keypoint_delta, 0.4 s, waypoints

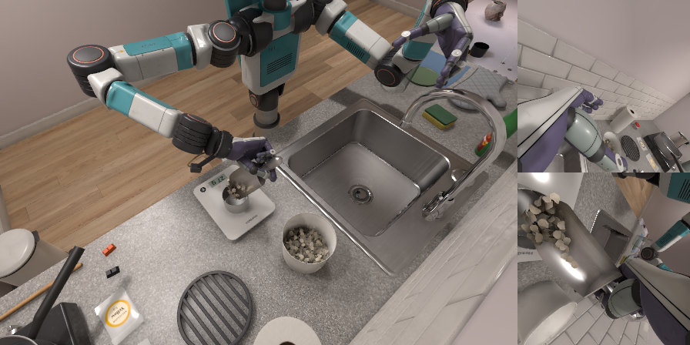R 18 552 381, 70 40 -60, 48 36 80, 0, tips 16 52 116, 24 53 121, 5 40 117, -8 29 63, -17 31 56. L 310 309 493, -82 33 -47, -53 -10 84, 93, tips 15 10 122, 21 -103 119, 4 -105 123, -13 -106 119, -28 -102 98. Camera 1637, -3 81 58, 100 3 0

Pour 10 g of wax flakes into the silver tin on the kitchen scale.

R483498496515488509515485511t511529477i493476488m499491494r500500500l501499502 L500500500
